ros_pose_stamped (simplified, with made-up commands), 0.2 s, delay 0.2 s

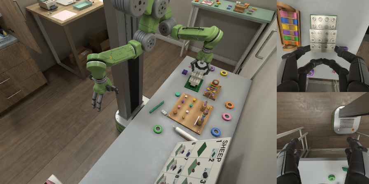R 50 -406 102, 0 0 -100, 0 100 0, 126, tips 18 -74 147, 18 74 147, -18 74 147, -18 -74 147. L 377 141 86, 0 0 -100, -99 -10 0, 56, tips 18 35 146, 18 -37 146, -18 -5 139, -18 5 139. Base. Camera 506 -731 786, -38 52 -76, 81 58 0
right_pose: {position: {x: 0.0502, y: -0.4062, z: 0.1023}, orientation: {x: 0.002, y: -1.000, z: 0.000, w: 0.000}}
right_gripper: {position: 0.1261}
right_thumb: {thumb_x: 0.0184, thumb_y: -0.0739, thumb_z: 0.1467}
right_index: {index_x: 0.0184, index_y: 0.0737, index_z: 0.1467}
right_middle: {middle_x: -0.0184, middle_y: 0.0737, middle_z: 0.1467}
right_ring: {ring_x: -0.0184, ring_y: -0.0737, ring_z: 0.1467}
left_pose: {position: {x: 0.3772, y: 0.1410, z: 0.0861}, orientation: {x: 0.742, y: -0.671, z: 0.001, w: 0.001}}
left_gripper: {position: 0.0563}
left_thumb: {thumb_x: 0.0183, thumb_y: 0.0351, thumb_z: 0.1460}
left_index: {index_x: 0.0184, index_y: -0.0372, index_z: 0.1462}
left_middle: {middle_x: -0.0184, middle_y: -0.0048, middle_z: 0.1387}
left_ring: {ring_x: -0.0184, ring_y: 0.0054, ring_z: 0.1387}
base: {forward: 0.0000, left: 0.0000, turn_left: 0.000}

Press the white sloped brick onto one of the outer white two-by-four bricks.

right_pose: {position: {x: 0.0500, y: -0.4063, z: 0.1023}, orientation: {x: 0.002, y: -1.000, z: 0.000, w: 0.001}}
left_pose: {position: {x: 0.3761, y: 0.1419, z: 0.0770}, orientation: {x: 0.742, y: -0.671, z: -0.001, w: -0.001}}
left_gripper: {position: 0.0414}
left_thumb: {thumb_x: 0.0183, thumb_y: -0.0047, thumb_z: 0.1305}
left_index: {index_x: 0.0164, index_y: 0.0178, index_z: 0.1202}
left_middle: {middle_x: -0.0184, middle_y: 0.0125, middle_z: 0.1283}
left_ring: {ring_x: -0.0184, ring_y: -0.0121, ring_z: 0.1283}
base: {forward: 0.0000, left: -0.0001, turn_left: 0.000}
